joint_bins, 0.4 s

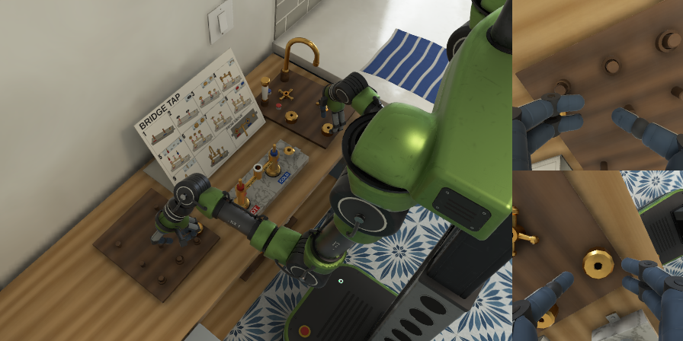R joints 10 -14 114 -12 -62 -162, 430 -303 67, 0 0 -100, -90 44 0, 55, tips 0 -37 146, 12 36 147, -12 36 147. L joints 7 5 93 -33 -75 -123, 527 334 59, 0 0 -100, 47 88 0, 28, tips 0 23 129, 12 -22 130, -12 -22 131. Torso joints 780. Base. Camera -10 644 1262, 35 -44 -83, -78 -62 0

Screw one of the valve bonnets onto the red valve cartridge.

129 128 126 129 130 127 111 128 128 128 128 128 128 128 128 128 128 128 128 128 128 128 56 128 128 128 128 128 128 128 128 128 128 128 128 128
